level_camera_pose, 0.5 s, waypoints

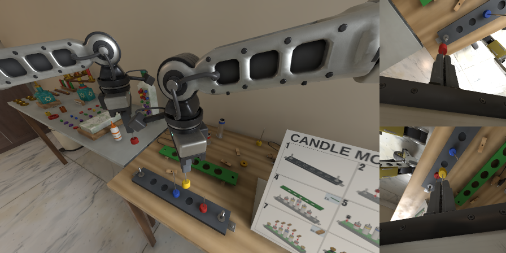R -10 264 208, 0 100 0, -32 0 95, 2. L -182 237 327, 0 100 1, 33 0 -94, 1. Base. Camera 1246, 0 58 82, 100 0 0
R497566302500600500468500595002 L454559332500600501533500406001 B500500500

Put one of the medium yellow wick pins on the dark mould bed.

R500585304500600501470500595000 L454559332500600501533500406000
